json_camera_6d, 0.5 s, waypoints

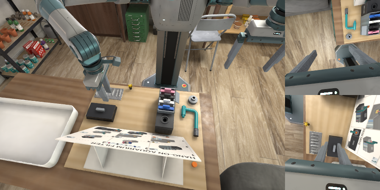R -159 -1 653, 6 56 82, -15 82 -55, 36. L 395 -109 553, 5 56 82, -99 -10 13, 128. Base. Camera 696, -5 -57 -82
{"right": {"position": [-0.159, -0.001, 0.653], "rotation": [0.987, 0.094, -0.131, -0.151, 0.821, -0.551], "gripper": 0.036}, "left": {"position": [0.395, -0.109, 0.553], "rotation": [-0.159, 0.819, -0.551, -0.986, -0.105, 0.128], "gripper": 0.128}, "base": [0.000, 0.000, 0.000]}

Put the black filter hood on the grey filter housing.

{"right": {"position": [-0.220, 0.051, 0.707], "rotation": [0.987, 0.098, -0.124, -0.151, 0.820, -0.553], "gripper": 0.036}, "left": {"position": [0.396, -0.109, 0.554], "rotation": [-0.159, 0.819, -0.552, -0.986, -0.104, 0.129], "gripper": 0.128}, "base": [0.000, 0.000, 0.000]}
